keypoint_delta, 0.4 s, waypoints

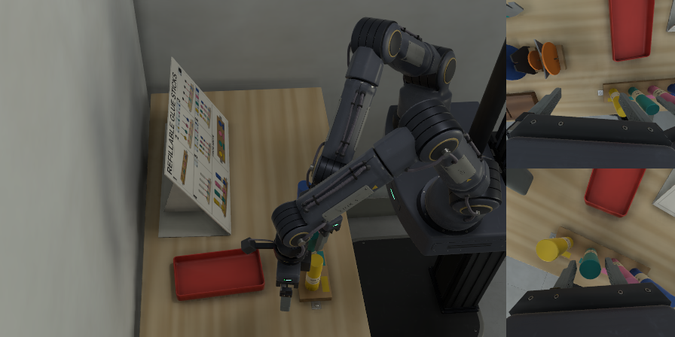R 158 1311 882, -12 99 -8, -56 0 83, 54. L 90 1248 719, 1 100 0, 10 0 99, 110. Base. Camera 1430, 1 77 64, 100 -1 0

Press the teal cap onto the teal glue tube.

R500440520501500500499500500 L501500500499500500497500500 B500500501
